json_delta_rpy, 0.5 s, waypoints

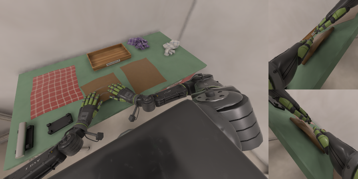R 356 -73 854, 40 23 -89, 78 43 46, 27, tips 55 104 74, 27 138 103, 5 154 102, -18 145 97, -40 123 85. L 354 81 853, 40 -22 -89, -78 43 -45, 27, tips 55 -104 75, 27 -137 103, 5 -153 102, -18 -145 97, -40 -123 85. Base. Head -28 58. Camera 82 -32 1388, 47 -25 -85, -47 -88 0

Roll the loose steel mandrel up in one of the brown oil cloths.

{"right": {"position": {"x": 12.6, "y": 5.0, "z": 62.5}, "rotation": {"roll": -0.6, "pitch": 4.3, "yaw": -6.1}, "grip": 0.30, "thumb": {"thumb_x": -0.4, "thumb_y": 0.0, "thumb_z": 0.4}, "index": {"index_x": 0.0, "index_y": 5.0, "index_z": -6.0}, "middle": {"middle_x": 0.1, "middle_y": -0.7, "middle_z": -0.6}, "ring": {"ring_x": 0.0, "ring_y": 0.2, "ring_z": -0.1}, "little": {"little_x": 0.0, "little_y": 0.1, "little_z": -0.1}}, "left": {"position": {"x": 12.7, "y": -6.4, "z": 60.6}, "rotation": {"roll": 0.0, "pitch": 4.2, "yaw": 6.0}, "grip": 0.31, "thumb": {"thumb_x": -0.1, "thumb_y": 0.0, "thumb_z": 0.0}, "index": {"index_x": 0.0, "index_y": -6.0, "index_z": -6.0}, "middle": {"middle_x": -0.2, "middle_y": 0.9, "middle_z": 0.9}, "ring": {"ring_x": -0.1, "ring_y": 0.1, "ring_z": 0.1}, "little": {"little_x": 0.1, "little_y": 0.8, "little_z": 0.7}}, "base": {"forward": -0.2, "left": -0.2, "turn_left": 0.0}}
